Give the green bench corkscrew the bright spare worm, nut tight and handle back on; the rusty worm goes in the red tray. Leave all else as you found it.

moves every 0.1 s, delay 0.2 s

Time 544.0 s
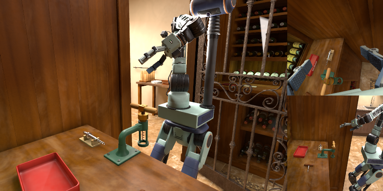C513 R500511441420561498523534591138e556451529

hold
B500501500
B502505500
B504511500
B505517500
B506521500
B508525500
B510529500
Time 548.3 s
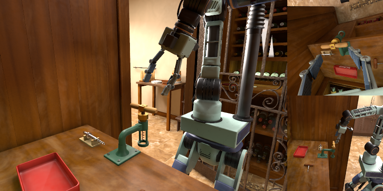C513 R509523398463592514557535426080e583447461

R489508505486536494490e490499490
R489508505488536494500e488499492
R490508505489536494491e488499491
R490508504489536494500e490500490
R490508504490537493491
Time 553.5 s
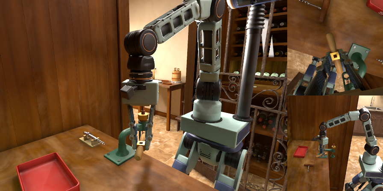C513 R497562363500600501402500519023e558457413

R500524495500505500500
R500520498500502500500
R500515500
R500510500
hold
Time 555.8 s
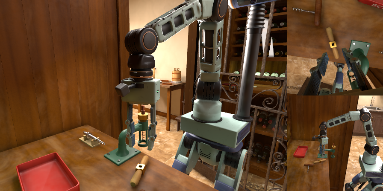C513 R497552369500600500405500533046e562452422

R501467539501502499500
R501472543501502499506
R502480545
R502488545501501500500
R502502539501502500500
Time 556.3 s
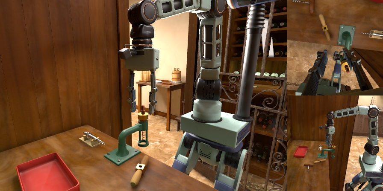C513 R498536388500600499407500536052e569447441

R501516529
R500525515
R499527504501500500503
R499525499
R500520499
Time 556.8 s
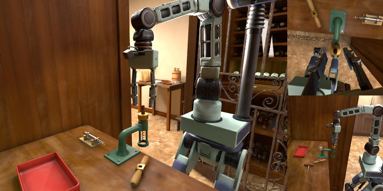C513 R499541403500600499407500537052e571446447

R501515500
R500510500
R500506500
R500502500
hold
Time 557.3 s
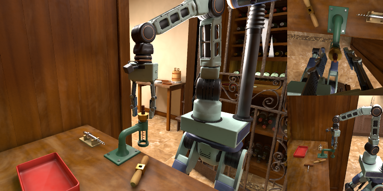C513 R499550403500600500407500537055e569447444

hold
R500500500500500500473
hold
hold
hold
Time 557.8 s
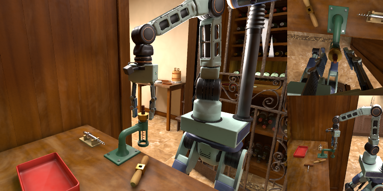C513 R499550403500600500407500537046e569447444

hold
hold
R500500500500496500500
R500500500500477500500
R500500500500456500500
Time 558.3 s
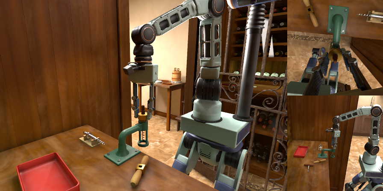C513 R499550403500600500407500536038e569447444

R500499500500446500500
R500499500500444500500
R500499500501444500500
R500499500501444501500
R500499500500444501500
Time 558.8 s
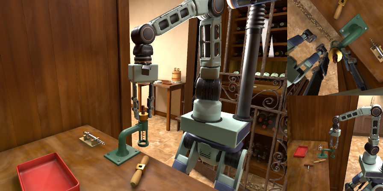C513 R499550403500600500416500445038e569447444

R500499500500445500500
R500499500500444500500
R500499500501443500500
R500499500501444500500
R500499500501445501500
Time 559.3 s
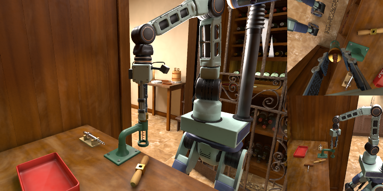C513 R499550403500600500506500400038e569447444

R500499500501444501500
R500499500501444501500
R500499500501444501500
R500500500501443501500
R500499500501444501500
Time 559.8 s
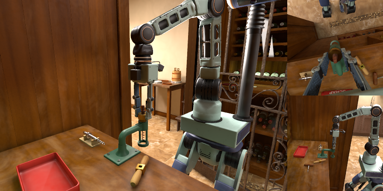C513 R499550403501600499593499464038e569447444

R500499500501443501500
R500499500500443501500
R500499500500443501500
R500500500500444501500
R500500500500444501500
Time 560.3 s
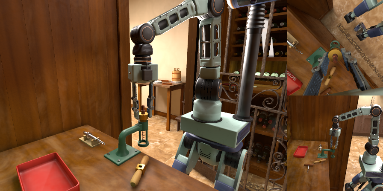C513 R499550403501600500583499555038e569447444

R500500500499445501500
R500500500499447501510
R500500500499466501500
R500500500499492500500
R500500500499521500500
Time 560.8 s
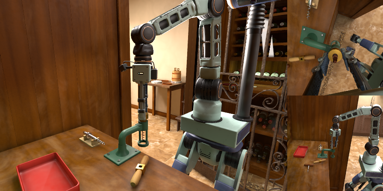C513 R499550403500600500508500600038e569447444

R500500500499545500500
R500500500500554500500
R500500500500556500500
R500500500499556500500
R500500500499557500500
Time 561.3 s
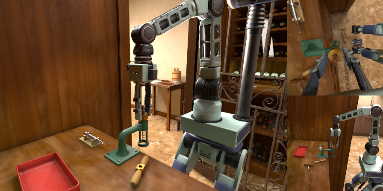C513 R499550403500600500572500569049e569447444

R500500500499556499500
R500500500500556499500
R500500500500556500500
R500500500500556500500
R500500500499557500500
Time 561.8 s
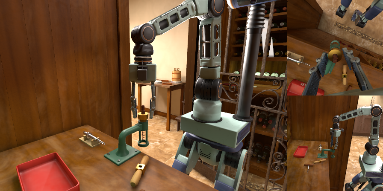C513 R499550403500600500592500461049e569447444

R499500500499556500500
R500500500499556499500
R500500500500555499500
R500500500500555500500
R500500500500556500500
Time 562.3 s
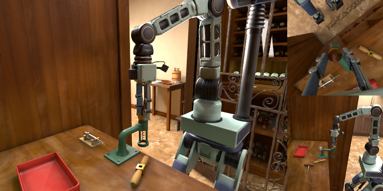C513 R499550403500600500513500401049e569447444

R500500500499557500500
R500500500499557500500
R501500500499557500500
R500499500500556500500
R500500500500556499500
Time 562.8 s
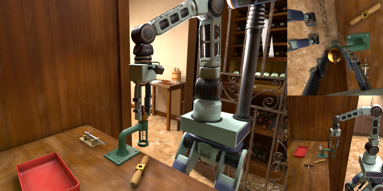C513 R499550403500600500427500431049e569447445

R500500500499557499500
R500500500499557500500
R500500500500553500479
R500500500500533500500
R500500500500513500500
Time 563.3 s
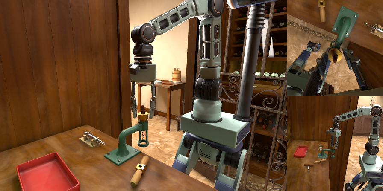C513 R499550403500600500404500526048e569447444

hold
hold
hold
hold
R500500500500477500500
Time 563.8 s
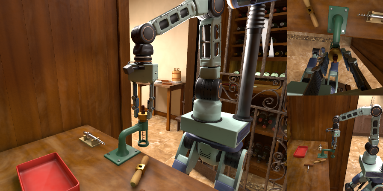C513 R499550403500600500407500537039e569447444

R500500500500453500500
R500500500501444500500
R500500500501445501500
R500500500500445501500
R500500500500443501500
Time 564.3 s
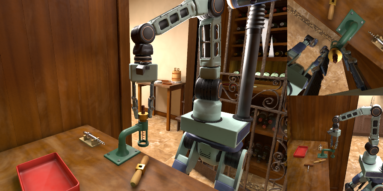C513 R499550403500600500407500464039e569447444

R500500500500443501500
R500500500500444501500
R499500500500443501500
R499500500500444500500
R499500500500444500500
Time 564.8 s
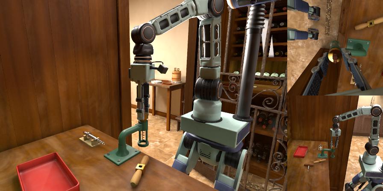C513 R499550403500600500485500401039e569447444

R499500500500443501500
R500500500500444501500
R500500499500443501500
R499500499501444501500
R500500499501444501500
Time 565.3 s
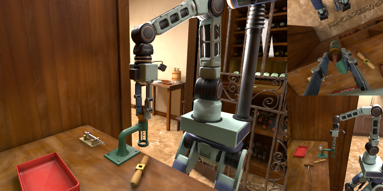C513 R499550403500600499578499438039e569447445

R500500499501443501500
R500500499501444501500
R500500499500444501500
R500500499500443501500
R500500499500444501500
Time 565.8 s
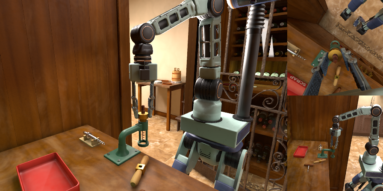C513 R499550403501600500589499546039e569447444

R500500499500444501500
R500500500500444501500
R500500500500447501510
R500500500499467501509
R500500500499491500500
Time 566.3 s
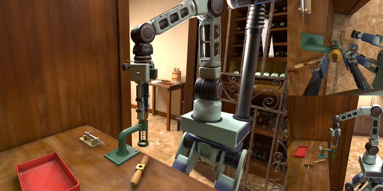C513 R499550403500600501518499598040e569447444

R500500500500521500500
R500500500500545500500
R500500500500555500500
R500500500499555500500
R500500500499556500500
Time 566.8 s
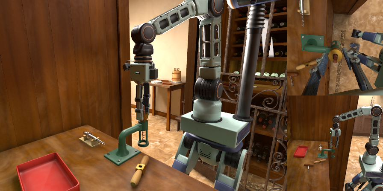C513 R499550403500600500557500582048e569447445

R501500500499557499500
R500500500500556499500
R499500500500556499500
R500500500500555500500
R501500500500556500500
